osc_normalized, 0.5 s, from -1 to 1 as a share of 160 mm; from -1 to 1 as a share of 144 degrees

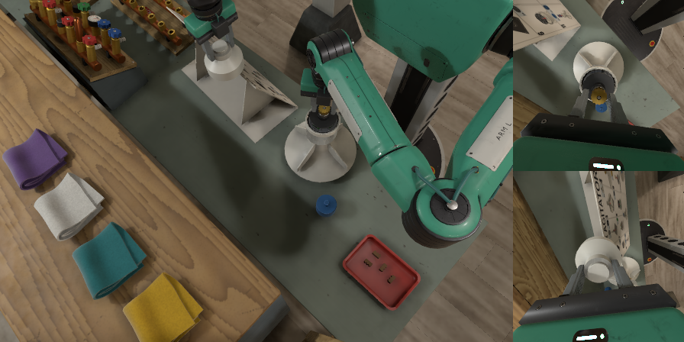R 446 -312 362, -1 1 -100, -100 8 1, 51. L 350 -49 264, 0 0 -100, -56 83 0, 37. Camera 757 266 1076, -19 -35 -92, -72 68 -11

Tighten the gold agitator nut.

[0.000, 0.000, 0.000, 0.000, 0.000, 0.000, 0.25, -0.002, 0.005, 0.001, -0.001, 0.001, -0.142, 1.00]
